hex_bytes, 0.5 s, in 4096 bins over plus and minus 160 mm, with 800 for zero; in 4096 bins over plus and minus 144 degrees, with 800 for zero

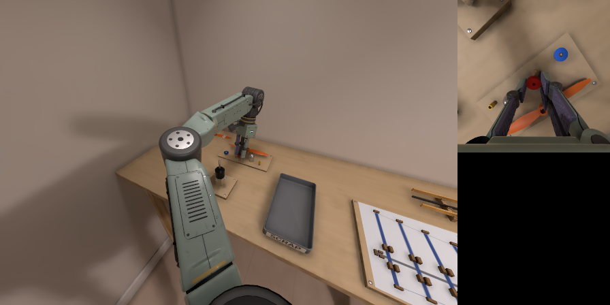R 57 428 562, -14 98 -13, -44 6 90, 26. Base. Head 18 37. Camera 462, 0 61 79, 100 0 0

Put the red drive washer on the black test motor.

A7A6894367F57A87FED98800800800800800
